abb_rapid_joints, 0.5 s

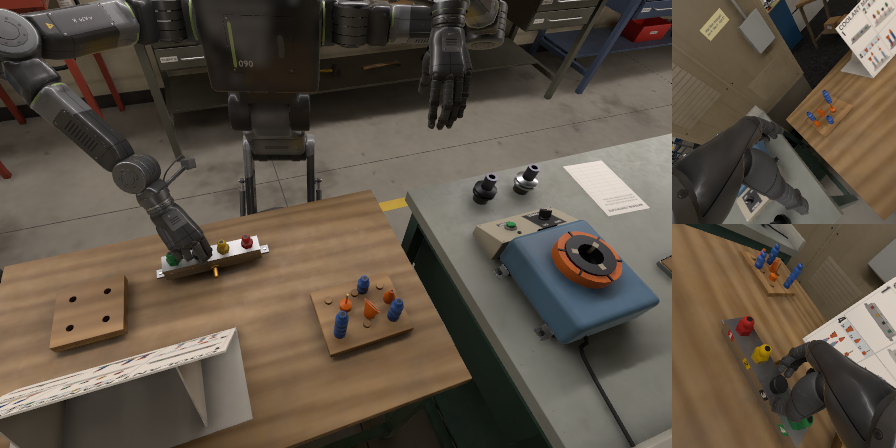R joints 104 43 -137 107 -124 18 -135, 456 -157 899, 0 0 -100, 72 69 0, 35, tips 15 22 124, 24 71 125, 7 72 125, -10 40 66, -21 39 60. L joints 102 86 -62 127 91 -94 41, 335 351 1223, 0 0 -100, -100 0 0, 96, tips 15 12 123, 21 -106 124, 4 -106 125, -13 -107 122, -28 -104 102. Torso joints 360. Base. Camera 967 97 1640, -62 9 -78, 7 100 6
T_ROB_R: MoveAbsJ [103.7,43.0,-137.1,106.9,-123.8,17.7,-135.3], vmax, fine, tool0;
T_ROB_R: g_MoveTo 34.5;
T_ROB_R: Set_thumb [15.3,21.9,124.2];
T_ROB_R: Set_index [23.9,71.4,125.5];
T_ROB_R: Set_middle [6.5,71.6,125.4];
T_ROB_R: Set_ring [-10.0,40.2,66.0];
T_ROB_R: Set_little [-21.5,38.7,59.5];
T_ROB_L: MoveAbsJ [102.4,85.9,-62.0,127.5,90.7,-93.6,41.1], vmax, fine, tool0;
T_ROB_L: g_MoveTo 96.0;
T_ROB_L: Set_thumb [15.0,12.0,123.1];
T_ROB_L: Set_index [21.1,-105.6,124.2];
T_ROB_L: Set_middle [4.0,-106.2,125.3];
T_ROB_L: Set_ring [-12.5,-106.9,121.5];
T_ROB_L: Set_little [-28.1,-104.4,102.2];
Set_torso [360.4];
Set_base [0.0,0.0,0.0];

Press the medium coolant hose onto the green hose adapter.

T_ROB_R: MoveAbsJ [100.3,45.0,-132.4,107.4,-125.0,21.6,-136.3], vmax, fine, tool0;
T_ROB_R: g_MoveTo 22.6;
T_ROB_R: Set_thumb [15.3,28.1,124.2];
T_ROB_R: Set_index [23.9,64.2,125.5];
T_ROB_R: Set_middle [6.5,63.4,125.5];
T_ROB_R: Set_ring [-10.0,40.3,65.4];
T_ROB_R: Set_little [-21.2,38.6,59.5];
T_ROB_L: MoveAbsJ [102.2,86.2,-62.3,127.7,90.5,-93.2,41.1], vmax, fine, tool0;
Set_torso [362.5];
